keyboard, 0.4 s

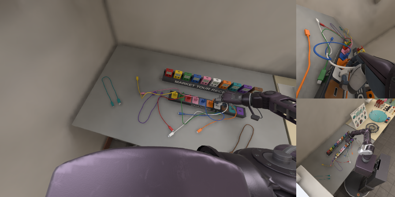R 384 592 270, -14 98 17, -91 -20 37, 6, tips 13 25 91, 16 49 93, 5 37 53, -9 36 47, -18 35 43. Base. Head 0 63. Camera 1432, 0 89 45, 100 0 0

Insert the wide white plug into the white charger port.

> d2 f2 w1 q1 x6
